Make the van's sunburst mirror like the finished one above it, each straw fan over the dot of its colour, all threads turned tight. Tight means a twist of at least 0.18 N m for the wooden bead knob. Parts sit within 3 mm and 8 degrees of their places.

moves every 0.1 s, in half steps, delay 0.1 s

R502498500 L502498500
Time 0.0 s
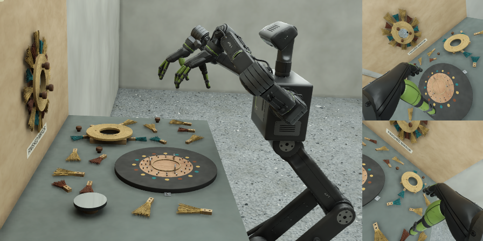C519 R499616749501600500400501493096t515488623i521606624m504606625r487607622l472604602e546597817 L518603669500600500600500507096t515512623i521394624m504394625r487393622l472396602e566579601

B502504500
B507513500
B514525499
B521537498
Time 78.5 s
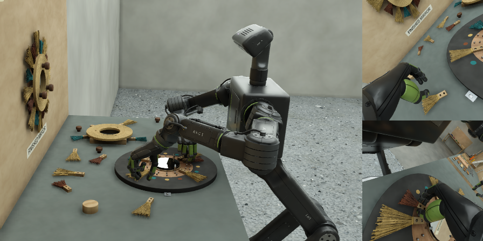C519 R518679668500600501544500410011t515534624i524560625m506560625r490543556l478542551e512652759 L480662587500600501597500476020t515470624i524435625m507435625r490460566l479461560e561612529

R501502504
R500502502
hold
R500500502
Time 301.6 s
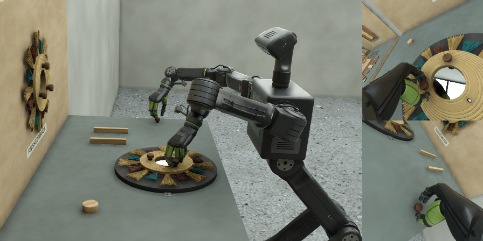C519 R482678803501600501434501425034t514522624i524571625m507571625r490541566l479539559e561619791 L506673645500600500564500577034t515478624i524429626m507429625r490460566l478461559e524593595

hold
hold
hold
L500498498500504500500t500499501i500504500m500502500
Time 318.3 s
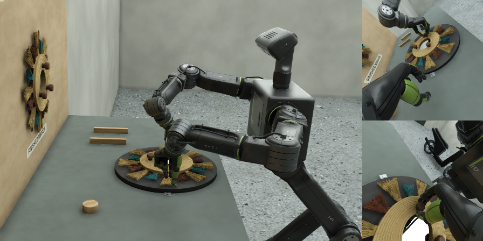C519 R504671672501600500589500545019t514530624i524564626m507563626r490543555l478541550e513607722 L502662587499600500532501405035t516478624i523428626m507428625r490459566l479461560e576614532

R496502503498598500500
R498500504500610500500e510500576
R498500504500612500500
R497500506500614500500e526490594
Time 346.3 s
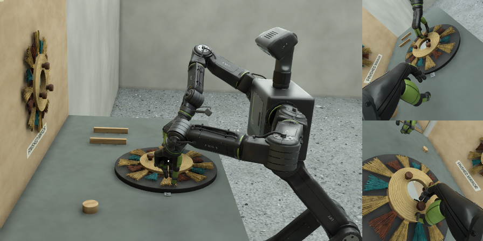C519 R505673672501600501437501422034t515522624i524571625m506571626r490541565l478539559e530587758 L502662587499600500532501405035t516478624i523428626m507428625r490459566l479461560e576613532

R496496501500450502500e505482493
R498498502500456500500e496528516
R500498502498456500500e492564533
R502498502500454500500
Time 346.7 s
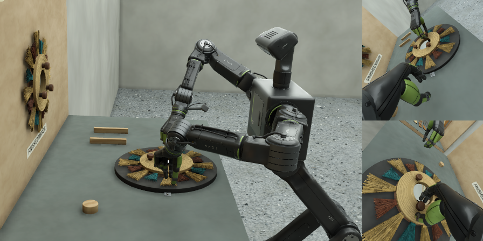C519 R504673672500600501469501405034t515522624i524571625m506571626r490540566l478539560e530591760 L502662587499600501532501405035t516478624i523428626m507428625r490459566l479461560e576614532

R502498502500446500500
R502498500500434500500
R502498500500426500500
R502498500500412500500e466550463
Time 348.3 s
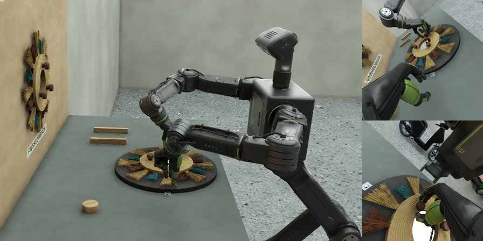C519 R503672672500600500599500517034t515522624i524571625m506571626r490540566l478539560e513612728 L502662587499600500532501405035t516478624i523428626m507428625r490459566l479461560e576613532

R502498500500504500500t500512500i500489500m500488500
R502500502500510500500
R501500504500524500500t500505500i500496500m500497500
R499500504500540502500t500502499m500497498e503498525
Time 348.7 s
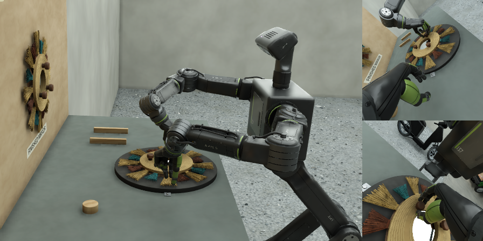C519 R504672672501600500599499512021t515529625i524565626m506564627r490540566l478539560e513613729 L502662587499600500532501405035t516478624i523428626m507428625r490459566l479461560e576613532

R499500504500568502500t502509497i499496499m500494497r500500499l501500498
R499500504500592500500t503515495i499492498m499490496r500500497e518500577
R501500506498606500500t503517494i498491497m499490496l501500497e525494588
R501500506498610502500t503516495i498491497r500500497
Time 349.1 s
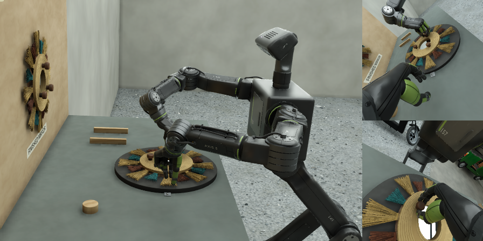C519 R504673672500600501591500459019t515530624i524566626m506564626r490540564l479539558e517611744 L502662587499600501532501405035t516478624i523428626m507428625r490459566l479461560e576613532

R501500504500610502500r500500497l501500497e541482590
R501498504500610500500
R503498504498602500500r500500497l500501498e541460560
R503500504498592502500r500501497l500500498
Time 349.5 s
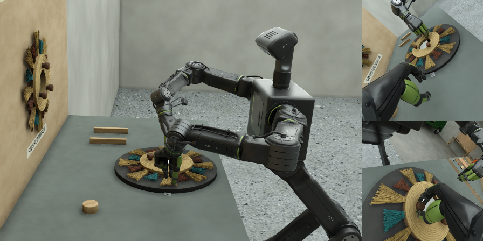C519 R504673672501600502533501406019t515531624i524565625m506564625r490540561l479539555e525606760 L502662587499600500532501405035t516478624i523428626m507428625r490459566l479461560e576613532

R504500502498582502500e529422512
R504498502498566502500t502516495r500501497l500501498
R502500502500550502500
R502500502500544500500e510440473
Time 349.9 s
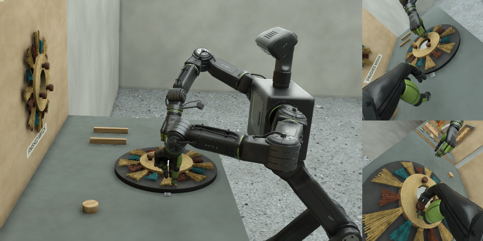C519 R504673672500600500479500402019t515530624i524565625m506564625r490541558l479540553e530590759 L502662587499600500532501405035t516478624i523428626m507428625r490459566l479461560e576613532

R504500502500544500500r500501499l500501499e506466483
R504500502500548500500e499508504
R504500502500558500500e490548519
R504500501498566500500e480572516
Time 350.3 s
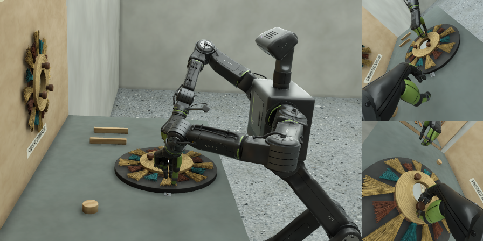C519 R504673672500600501448501415019t514530624i524565625m506564625r490542557l478541551e530590759 L502662587499600500532501405035t516478624i523428626m507428625r490459566l479461560e576614532

R504500501498574500500e472570496
R502500500500586500500
R502500498500598500500
R502498498500606502500
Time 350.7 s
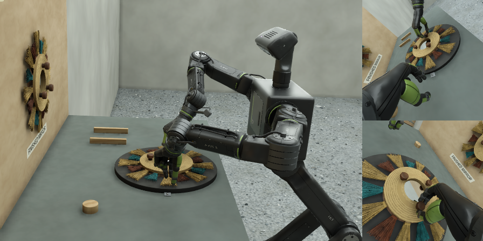C519 R504673672501600500409501458019t514530624i524565625m506564625r490542557l478541551e523599753 L502662587499600500532501405035t516478624i523428626m507428625r490459566l479461560e576613532

R502498498500610502500e458494390
R500498498500610500500e466492385
R500498498500610500500e475502394
R500498498500610500500e486494401
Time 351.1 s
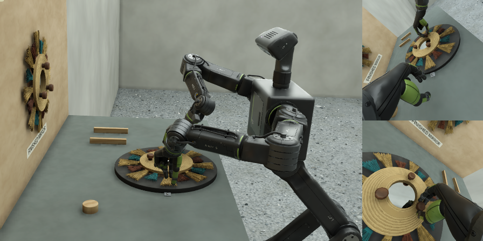C519 R504673672500600500406501535019t513530624i523564625m506564625r490542557l478541551e516599731 L502662587499600500532501405035t516478624i523428626m507428625r490459566l479461560e576613532

R500498498500608500500e493496416
R500498498500592500500e498492435
R500498500500570498500t506517495r499501499e502488454
R502498500500540498500
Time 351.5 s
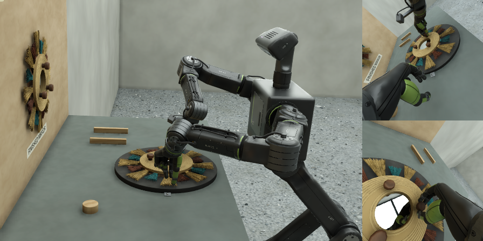C519 R504673672500600500453500588019t512530624i523564625m505564625r490542557l478541551e515597718 L502662587499600500532501405035t516478624i523428626m507428625r490459566l479461560e576613532

hold
hold
hold
R502498502500500500500
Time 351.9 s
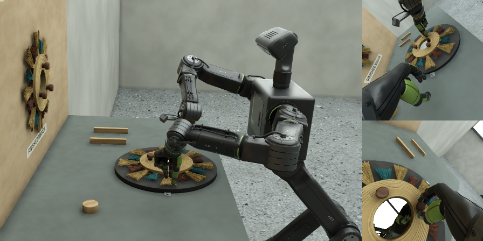C519 R504673672500600500463500593019t513530624i523565625m505564625r489543556l478541551e515596717 L502662587499600500532501405035t516478624i523428626m507428625r490459566l479461560e576613532

hold
hold
hold
R500498500500498498500t503510498i499495499m500495499
R500498500500492498500t501502500i500499500m500499500
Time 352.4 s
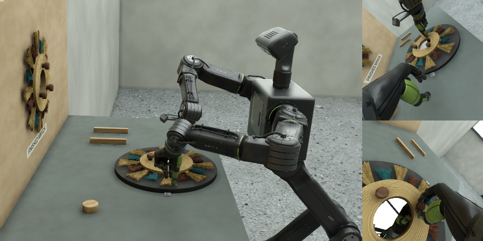C519 R504673672500600500463499593019t514530624i523564625m505564625r489543556l478541551e515596717 L502662587499600500532501405035t516478624i523428626m507428625r490459566l479461560e576613532

R500498500500480498500t500498500i500502500m500502500
R500498500498464500500t500496500i500504500m500504500
R502500500498434498500t500494500i500506500m500507500r500499501l500499501
R504500502500406498500t501494500m501506499r500499502l500499504e510478550
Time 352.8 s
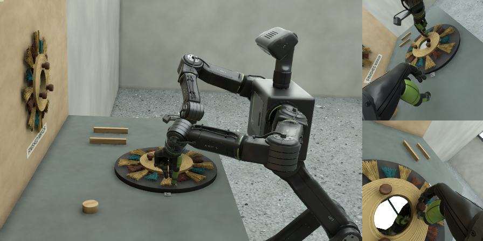C519 R504673671500600500444500583026t513527624i523567625m505567626r489543556l478541551e516595721 L502662587499600500532501405035t516478624i523428626m507428625r490459566l479461560e576613532

R505498505502392500500t501496500r500498506l500499503
R505498505502390500500m501501500r500499504l501499506e517482583
R503498504500390500500t501500500r501497504
R501498504500390500500r501498503l501499504e533496607
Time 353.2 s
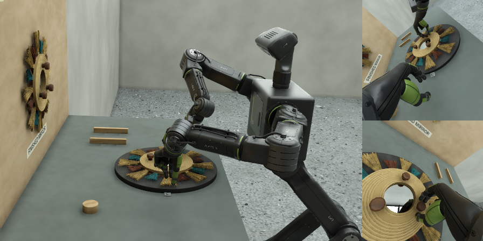C519 R505673672501600501402501518035t514522624i523571625m506572625r490541561l478540556e520591738 L502662587499600500532501405035t516478624i523428626m507428625r490459566l479461560e576613532

R499498504500390500500r500499503
R499498504500394500500r500500502e542500594
R499498504500406500500
R499498504500420498500r500501501e528478532
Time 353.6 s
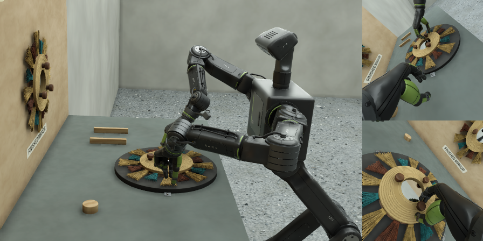C519 R505673672500600501423501436034t515522624i523571625m506572626r490539564l479539559e528591756 L502662587499600500532501405035t516478624i523428626m507428625r490459566l479461560e576613532

R500500502498430498500r500501501e522456501
R498498502498442500500r500501501
R498496502500452502500e506478489
R498496500500458502500r500500501e496522514
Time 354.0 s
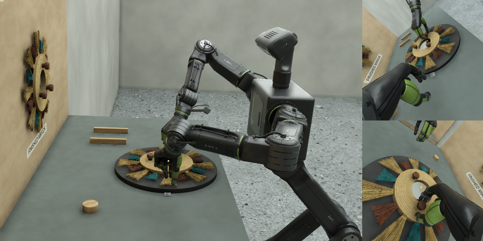C519 R504673672500600501455501411034t515522624i523571625m506572626r490540565l479539559e531583755 L502662587499600500532501405035t516478624i523428626m507428625r490459566l479461560e576614532

R500498500498458500500
R501498504498458498500e487578535
R502498502500446500500e484592530
R502500502500430500500
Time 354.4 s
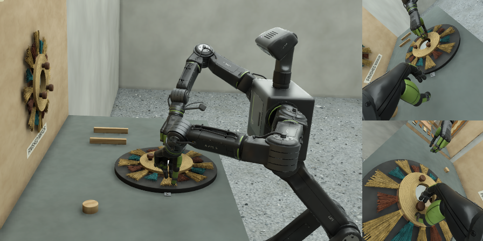C519 R504673672501600501484501401034t515522624i523571625m506572626r490540566l479539559e529598762 L502662587499600500532501405035t516478624i523428626m507428625r490459566l479461560e576613532

R502500502500420500500
R502498500500408500500
R500498498500396500500e460538438
R500500498500390500500
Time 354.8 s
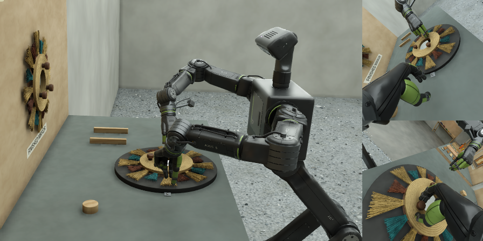C519 R504673673500600501546500411034t515522624i523571625m506572626r490540566l479539559e522611755 L502662587499600500532501405035t516478624i523428626m507428625r490459566l479461560e576613532

R502498500500388500500e459516408
R502498500502388500500
R502498502502392500500e472498402
R502500502502408500500
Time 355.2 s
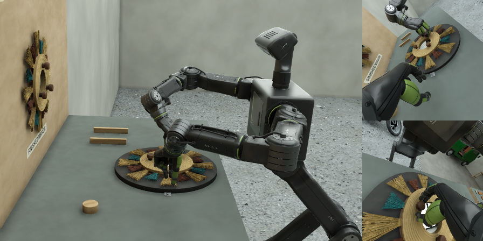C519 R504673672501600500596499473034t515522624i523571625m506572626r490540566l479539559e514613735 L502662587499600500532501405035t516478624i523428626m507428625r490459566l479461560e576613532

R500498502502428502500
R502500502502458502500
R501500504500484502500
R501500504
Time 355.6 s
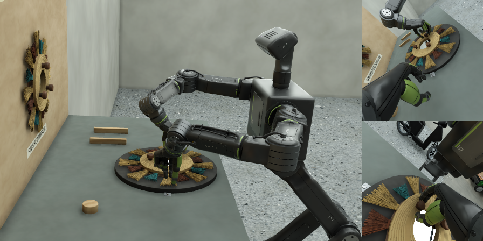C519 R504673672500600500599499517034t515522624i523571625m506572626r490540566l479539559e513613728 L502662587499600500532501405035t516478624i523428626m507428625r490459566l479461560e576613532

R502498502
Rt500505500i500495500m500495500
R502498500500504500500t500507500i500493500m500493500
R502498502500510500500t500505499i500497499m500497499r500500499
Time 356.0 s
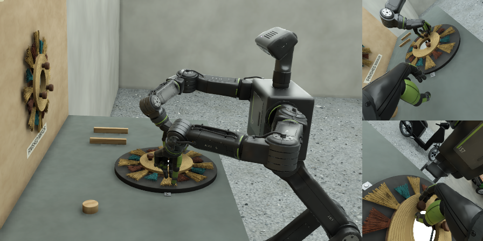C519 R504673672500600500599500517030t515524624i524569625m506569626r490540566l479539559e513613728 L502662587499600500532501405035t516478624i523428626m507428625r490459566l479461560e576613532

R501498504500526500500t501510498i499495499m500495498r500500497l500501498e502494514
R499498504500544500500t501514496i499493498m499493497l501500497
R501498504500572500500r500500497l501501497
R501498504500596500500t502513496i499491498m500492497r500500497l501501498e520500581
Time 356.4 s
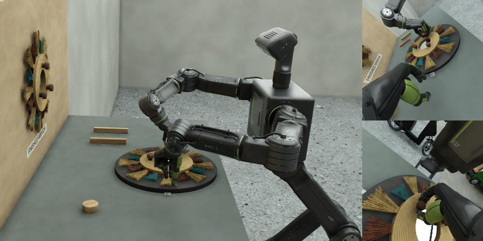C519 R504673672500600501600500492021t515530623i524567625m506566625r490540563l479539557e514613735 L502662587499600500532501405035t516478624i523428626m507428625r490459566l479461560e576614532

R501498504500608500500t502514496r500500497l500500498
R501498504500610502500r500500497l500500498e535486591
R501498504498612502500r500500497l500500498
R503498504498610502500l500501498e544468578
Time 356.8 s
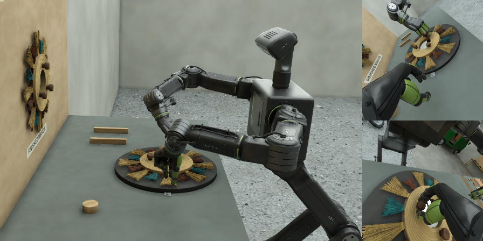C519 R504673672500600501564501423020t515531624i524566625m507565624r491540560l479540554e521611754 L502662587499600500532501405035t516478624i523428626m507428625r490459566l479461560e576614532

R504498502498598500500
R502500502500582502500m499493498r499501498l500501498e530442530
R502500502500574502500
R502500502500564502500e517424490
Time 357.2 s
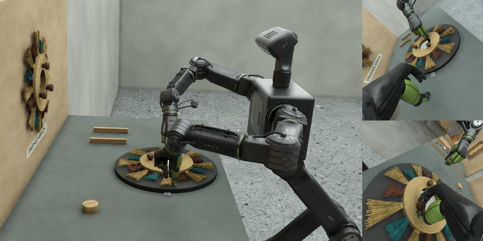C519 R504673672500600501500501400020t515530624i524566625m506565625r490540558l478541552e528599762 L502662587499600500532501405035t516478624i523428626m507428625r490459566l479461560e576613532

R502500502500552500500r500501499l500501499
R502500502500546500500
R502500502500546500500e504470482
R504500502500548500500r500502499e497516506
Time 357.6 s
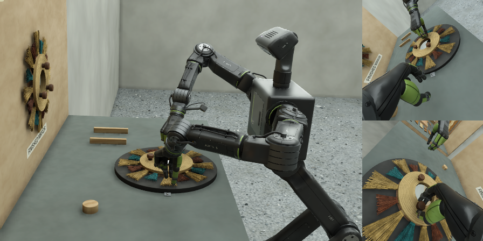C519 R504673672500600501463501407020t515530624i524566625m506565625r490541556l478542551e531587758 L502662587499600500532501405035t516478624i523428626m507428625r490459566l479461560e576613532

R504500501500560500500e487558521
R502500500500574500500e476580511
R502500500498584500500e469574490
R502500500500596502500
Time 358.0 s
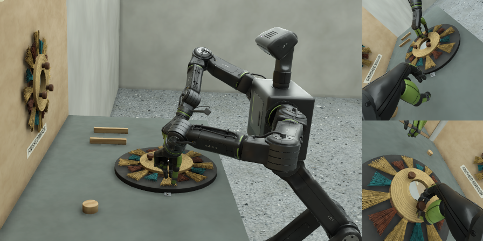C519 R505673672501600501425501434020t514530624i524566625m506565625r490543556l478542551e527600760 L502662587499600500532501405035t516478624i523428626m507428625r490459566l479461560e576613532

R502500500500602502500
R500500498500588502500
R500498500500566500500e473502432
R502498500502536500500
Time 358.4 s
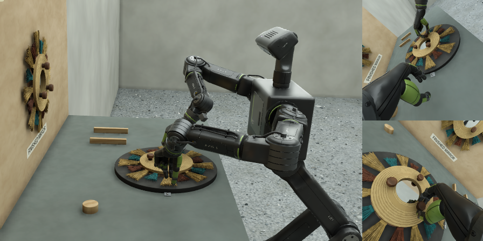C519 R505673672500600500400500494020t513530624i524565625m506565625r490543556l478542551e519602745 L502662587499600500532501405035t516478624i523428626m507428625r490459566l479461560e576613532

Rt505515496
hold
hold
R500498500500512498500t504519494i499490497m500492497
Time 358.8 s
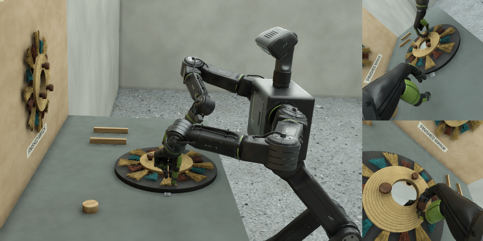C519 R505673672500600500400500504020t514530624i524565625m506565625r490543556l478542551e518602743 L502662587499600500532501405035t516478624i523428626m507428625r490459566l479461560e576613532

R500498500500526498500t505528489i498485495m500488495
R500498500500532500500t505529488m500487495
R502498500500532500500t506531488i497484495m500486495
R502498500500532500500
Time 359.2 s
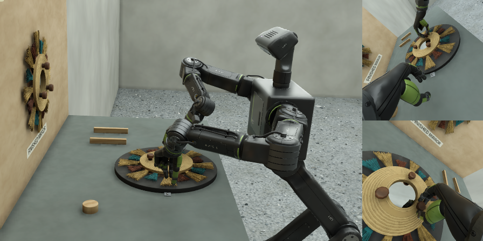C519 R505673672500600500402500522019t514530624i524565625m506564625r490543556l478542551e516603738 L502662587499600500532501405035t516478624i523428626m507428625r490459566l479461560e576613532

R500498500500532500500
R500500500500532500500i498484494m500486494e494500469
R500500500500532500500
R500500500500532498500e496492469
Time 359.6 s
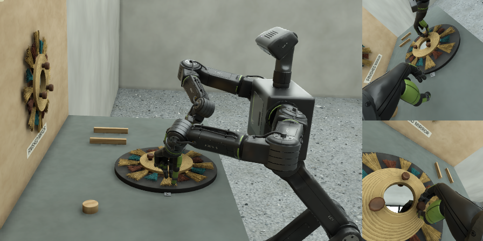C519 R504673672500600500411500546019t513530624i524564625m506564625r490543556l478542551e515604732 L502662587499600500532501405035t516478624i523428626m507428625r490459566l479461560e576614532

R502500500500532498500e498480466
R502500500500532500500t509531487e501476464
R502498500500532500500e502476466
R502498500500532498500
